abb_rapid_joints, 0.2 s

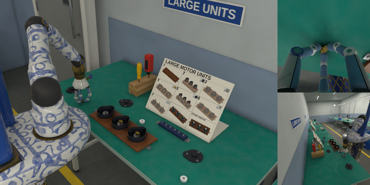R joints -70 57 -34 101 49 38 111, 395 328 15, -1 0 -100, -24 -97 0, 18, tips 0 -17 147, 15 9 147, -14 9 147. Torso joints 588. Base. Camera -292 -869 871, 59 62 -51, 73 -69 1
MoveAbsJ [-69.6,57.0,-33.9,100.9,49.3,38.5,110.9], vmax, fine, tool0;
g_MoveTo 17.7;
Set_thumb [0.0,-16.5,146.8];
Set_index [15.0,9.0,146.5];
Set_middle [-14.2,8.6,146.7];
Set_torso [587.7];
Set_base [0.0,0.0,0.0];

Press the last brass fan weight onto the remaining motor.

MoveAbsJ [-69.6,57.1,-33.9,100.9,49.3,38.4,110.9], vmax, fine, tool0;
g_MoveTo 2.7;
Set_thumb [0.0,-12.7,145.3];
Set_index [10.4,6.2,144.0];
Set_middle [-10.2,5.6,144.7];
Set_base [-0.1,-0.1,0.0];
